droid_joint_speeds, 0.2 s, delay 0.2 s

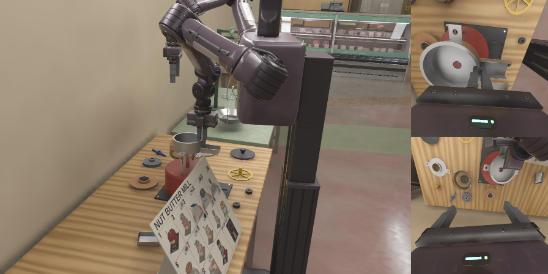R joints -18 138 41 124 -70 43 158, 386 -220 457, 0 0 -100, 0 100 0, 110. L joints 118 -16 -116 112 -50 14 -65, 263 -96 230, 0 1 -100, -98 20 0, 6. Torso joints 821. Base. Camera 187 1230 780, 4 -93 -37, -100 -6 3

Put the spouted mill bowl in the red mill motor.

[0.00, -0.01, 0.00, 0.01, 0.01, -0.01, 0.01, 0.00, -0.26, -0.01, 0.00, -0.06, -0.18, -0.21, -0.08, 1.00, 0.005, 0.000, 0.000, 0.00]
